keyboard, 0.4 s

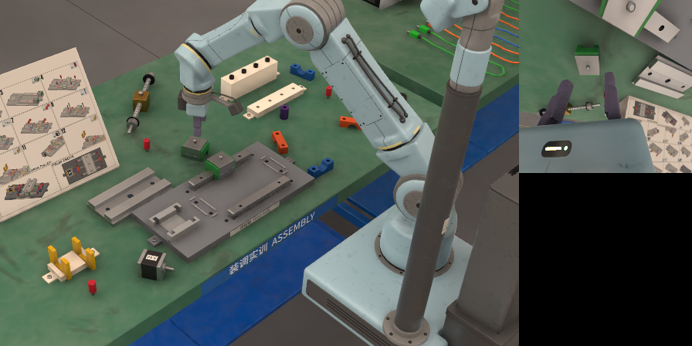R -91 1113 1513, 0 100 0, -14 0 -99, 51. Base. Camera 1217, 3 63 77, 100 -4 0

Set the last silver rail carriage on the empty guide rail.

> a17 f26 w15 e12
